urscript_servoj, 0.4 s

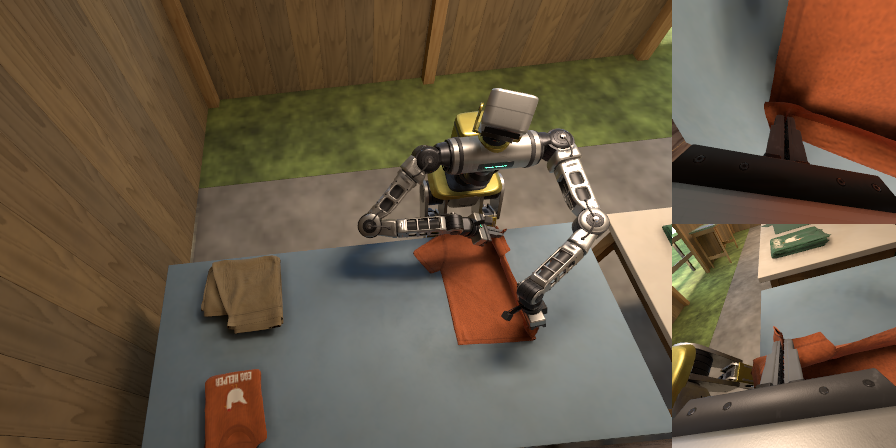R joints 44 48 -77 138 -118 37 -10, 243 35 129, -1 87 -49, 100 1 0, 4. L joints 83 7 -100 62 -112 84 -28, 566 77 59, 23 28 -93, -97 0 -24, 3. Torso joints 407. Base. Camera 923 -531 1426, -52 -2 -85, 8 99 -6
servoj([0.7661, 0.8391, -1.3448, 2.4144, -2.0606, 0.6372, -0.1747]) # right
rq_move(247) # right
servoj([1.4445, 0.1242, -1.7484, 1.0862, -1.9476, 1.4611, -0.4967]) # left
rq_move(249) # left
set_torso([0.407])
set_base([0.000, 0.000, 0.0000])

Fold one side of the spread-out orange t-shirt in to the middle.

servoj([0.6448, 1.0344, -1.4127, 2.2935, -1.3866, 0.3353, -1.0374]) # right
rq_move(243) # right
servoj([1.4116, -0.0645, -1.8359, 0.8973, -2.0178, 1.5326, -0.4409]) # left
rq_move(255) # left
set_base([0.000, 0.000, 0.0001])
